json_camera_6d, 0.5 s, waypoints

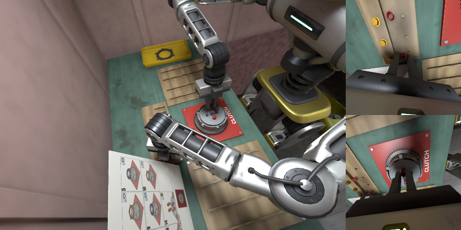R 148 -42 618, 12 61 78, 96 -27 7, 14. L -14 144 580, 9 54 84, 98 9 -17, 24. Base. Camera 599, -9 -54 -84
{"right": {"position": [0.148, -0.042, 0.618], "rotation": [-0.258, -0.742, 0.619, 0.959, -0.274, 0.070], "gripper": 0.014}, "left": {"position": [-0.014, 0.144, 0.580], "rotation": [0.167, -0.839, 0.518, 0.982, 0.092, -0.167], "gripper": 0.024}, "base": [0.000, 0.000, 0.000]}

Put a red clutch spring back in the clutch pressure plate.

{"right": {"position": [0.149, -0.037, 0.623], "rotation": [-0.267, -0.794, 0.546, 0.959, -0.275, 0.069], "gripper": 0.029}, "left": {"position": [-0.012, 0.152, 0.588], "rotation": [0.168, -0.836, 0.523, 0.981, 0.091, -0.170], "gripper": 0.008}, "base": [0.000, 0.000, 0.000]}
